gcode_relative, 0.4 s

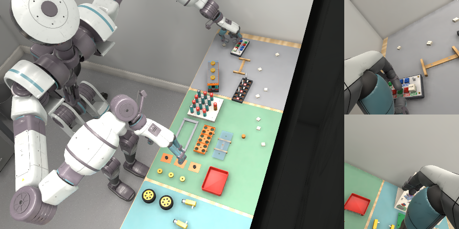R 629 -121 409, 0 0 -100, 100 0 0, 119, tips 21 -14 152, 30 130 154, 6 130 155. L 424 792 66, 1 0 -100, -92 -40 -1, 6, tips 24 -39 133, 26 -77 135, 9 -54 92. Base. Camera 1128 -562 1558, -40 42 -82, 83 54 -14

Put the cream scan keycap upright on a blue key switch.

T2 G91 G1 X-45.4 Y12.3 Z-3.3 A-0.3 B0.4 C22.0 S6.5
